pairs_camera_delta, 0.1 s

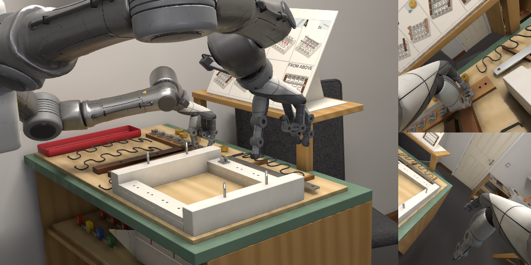R 147 23 1237, 5 96 27, 81 -19 55, 104, tips 9 -10 133, 26 112 135, 7 113 135, -11 43 72. L 15 38 1932, 7 96 28, -81 22 -54, 12, tips 15 -30 134, 16 -70 135, 6 -47 80, -11 -43 71. Base. Camera 592, -5 -96 -26

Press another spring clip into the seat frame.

R: position x=+0 y=+0 z=+0 thumb thumb_x=+0 thumb_y=+0 thumb_z=+0 ring ring_x=+0 ring_y=+0 ring_z=+1 | L: position x=+0 y=+2 z=+1 rotation rx=+0.1 ry=+0.0 rz=-0.1 grip=-6 thumb thumb_x=+1 thumb_y=-4 thumb_z=+0 index index_x=+1 index_y=+5 index_z=+0 middle middle_x=+0 middle_y=+0 middle_z=+0 ring ring_x=+0 ring_y=+0 ring_z=+0 | base forward=+0 left=+0 turn_left=+0.0
